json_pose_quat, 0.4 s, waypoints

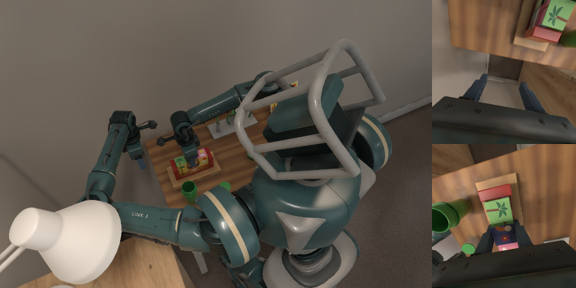R 427 133 94, -1 -1 -100, 99 -17 0, 39. L 514 294 126, 1 2 -100, -98 17 0, 68. Base. Camera -166 327 969, 54 -28 -79, -53 -85 -6
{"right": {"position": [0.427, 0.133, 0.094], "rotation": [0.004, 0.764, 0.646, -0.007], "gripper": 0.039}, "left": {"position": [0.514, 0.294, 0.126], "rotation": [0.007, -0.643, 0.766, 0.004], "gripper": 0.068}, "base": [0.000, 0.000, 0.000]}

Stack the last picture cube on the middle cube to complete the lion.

{"right": {"position": [0.427, 0.133, 0.086], "rotation": [0.004, 0.764, 0.646, -0.006], "gripper": 0.033}}
